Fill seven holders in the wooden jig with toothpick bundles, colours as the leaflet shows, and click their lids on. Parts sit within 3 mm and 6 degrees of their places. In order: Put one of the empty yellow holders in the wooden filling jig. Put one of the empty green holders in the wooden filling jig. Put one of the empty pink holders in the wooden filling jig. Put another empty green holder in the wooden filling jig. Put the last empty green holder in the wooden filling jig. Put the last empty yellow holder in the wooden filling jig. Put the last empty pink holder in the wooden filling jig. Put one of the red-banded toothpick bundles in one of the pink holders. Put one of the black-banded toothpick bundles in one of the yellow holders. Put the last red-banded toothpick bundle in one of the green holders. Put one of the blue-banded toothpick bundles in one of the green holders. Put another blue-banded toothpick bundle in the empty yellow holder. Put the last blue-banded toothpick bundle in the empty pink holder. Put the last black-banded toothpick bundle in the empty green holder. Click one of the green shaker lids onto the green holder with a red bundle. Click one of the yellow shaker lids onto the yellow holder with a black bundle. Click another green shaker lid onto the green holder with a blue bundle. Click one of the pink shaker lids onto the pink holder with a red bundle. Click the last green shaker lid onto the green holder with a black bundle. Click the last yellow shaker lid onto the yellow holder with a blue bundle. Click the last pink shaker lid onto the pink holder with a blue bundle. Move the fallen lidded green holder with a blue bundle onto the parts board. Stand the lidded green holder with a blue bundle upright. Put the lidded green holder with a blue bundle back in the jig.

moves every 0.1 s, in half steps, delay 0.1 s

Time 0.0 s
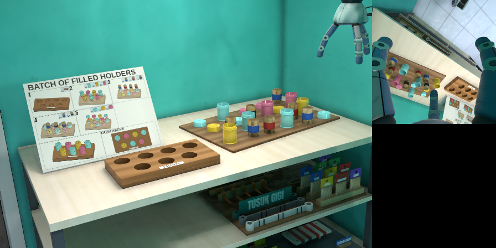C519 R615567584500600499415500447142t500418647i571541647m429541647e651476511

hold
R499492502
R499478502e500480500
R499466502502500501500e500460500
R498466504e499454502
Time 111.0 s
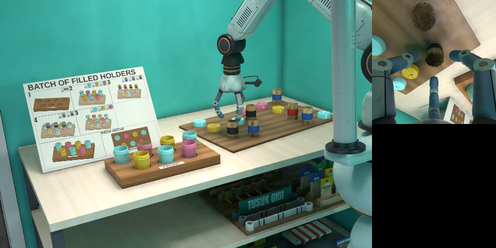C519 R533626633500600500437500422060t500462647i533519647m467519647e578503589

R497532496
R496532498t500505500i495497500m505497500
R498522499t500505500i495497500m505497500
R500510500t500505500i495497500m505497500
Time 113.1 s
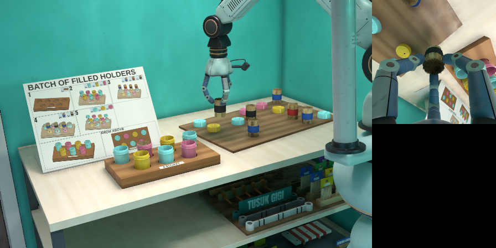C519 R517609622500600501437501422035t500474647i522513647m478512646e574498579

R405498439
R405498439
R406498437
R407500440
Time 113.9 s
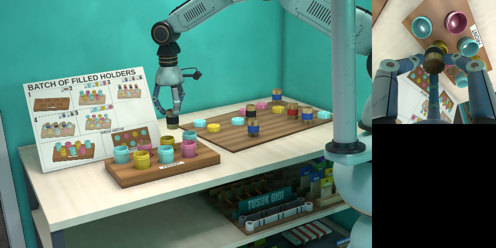C519 R479610598501600501437501422035t500474647i522513647m478512646e553513569

R487510491
hold
R500500500499500502500
hold
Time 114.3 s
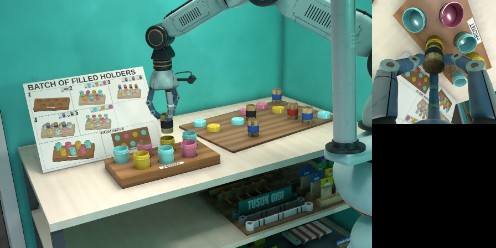C519 R477611596500600500437500422035t500474647i522513647m478512646e552515568

R500502500
R498508499502500501500
R497516496
R497524496503500499500
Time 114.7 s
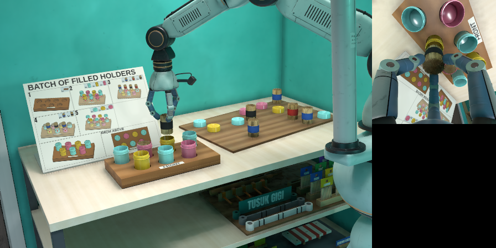C519 R477613596500600501437501422035t500474647i522513647m478512646e552515568

R498532499
R500538500
R502542501
R500540500
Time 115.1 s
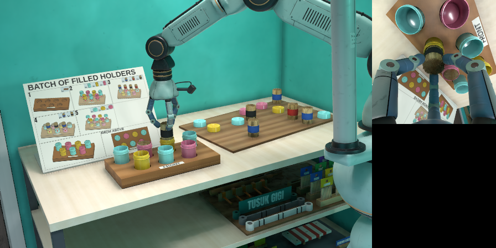C519 R477621596500600502437502422035t500474647i522513647m478512646e550519569

R500536500
R500526500
R500514500
R500506500
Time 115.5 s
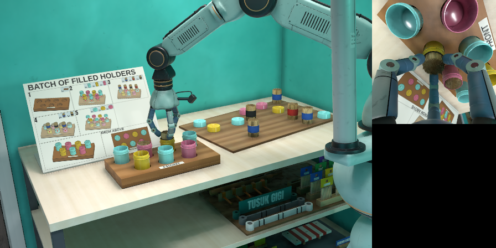C519 R476627596500600502437502422035t500474647i522513647m478512646e548522569

hold
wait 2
R500498500t500507498i492494497m508495497
R500494500t500499500i499500500m501500500
R504486504t500498500i502501500m498501500
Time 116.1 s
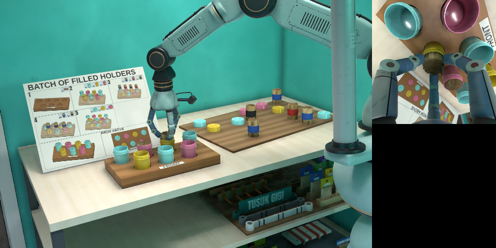C519 R477627596500600502437502422036t500473647i522513647m478512647e548522569

R513476509t500496500i503502500m497502500
R538476526t500490499i509505499m491505499
R565482544500502500500t500491500i509505500m491506500
R583488558500504500500t500495500m493504500
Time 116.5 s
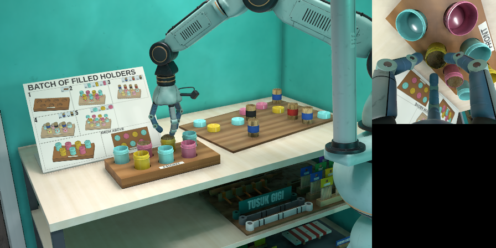C519 R482623600500600502437501422050t500465646i528516647m472516646e554515572

R588496560500504500500i503502500m497502500
R590500561500504500500
R589500558498504499500
R590500561499506497500
